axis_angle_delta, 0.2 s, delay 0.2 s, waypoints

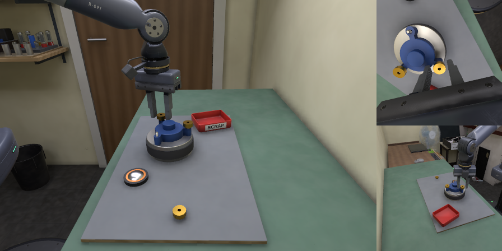R 594 -25 97, 1 0 -100, -77 64 -1, 36. Camera 496 -613 365, 25 85 -46, 95 -30 -3

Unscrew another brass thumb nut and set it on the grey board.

position: 0.0 0.1 0.1; rotation: 0.01 0.00 -1.00 50.1
